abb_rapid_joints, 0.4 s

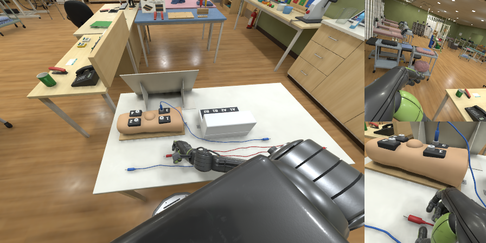R joints -7 40 -44 127 -12 -57 94, 336 -107 25, 17 49 -86, 94 -34 0, 17, tips 17 24 106, 17 70 108, 6 43 74, -10 40 66, -21 39 60. L joints 23 105 20 126 66 -82 123, 420 410 588, 82 -18 -54, -31 -94 -16, 96, tips 15 12 123, 21 -106 124, 4 -106 125, -13 -107 122, -28 -104 102. Torso joints 468. Base. Head -27 53. Camera 86 -33 648, 54 -27 -80, -45 -89 0
T_ROB_R: MoveAbsJ [-7.4,40.1,-43.8,126.9,-11.7,-56.8,94.2], vmax, fine, tool0;
T_ROB_R: g_MoveTo 17.5;
T_ROB_R: Set_thumb [16.8,24.1,106.2];
T_ROB_R: Set_index [16.9,70.1,107.5];
T_ROB_R: Set_middle [6.3,43.1,73.7];
T_ROB_R: Set_ring [-9.6,40.1,66.2];
T_ROB_R: Set_little [-21.3,38.7,59.5];
T_ROB_L: MoveAbsJ [22.6,105.2,20.5,126.2,65.7,-81.8,122.8], vmax, fine, tool0;
T_ROB_L: g_MoveTo 96.0;
T_ROB_L: Set_thumb [15.0,12.0,123.1];
T_ROB_L: Set_index [21.1,-105.6,124.2];
T_ROB_L: Set_middle [4.0,-106.2,125.3];
T_ROB_L: Set_ring [-12.6,-106.9,121.5];
T_ROB_L: Set_little [-28.2,-104.4,102.2];
Set_torso [467.7];
Set_base [0.0,0.0,0.0];
Set_head [-27.0,53.0];

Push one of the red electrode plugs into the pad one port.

T_ROB_R: MoveAbsJ [-5.2,35.5,-45.5,120.0,-13.0,-53.9,93.0], vmax, fine, tool0;
T_ROB_R: g_MoveTo 17.6;
T_ROB_R: Set_thumb [16.8,24.0,106.2];
T_ROB_R: Set_index [16.2,70.8,107.2];
T_ROB_R: Set_middle [6.3,43.2,73.2];
T_ROB_R: Set_ring [-9.6,40.1,66.4];
T_ROB_R: Set_little [-21.1,38.7,59.6];
Set_base [-0.1,0.0,0.0];
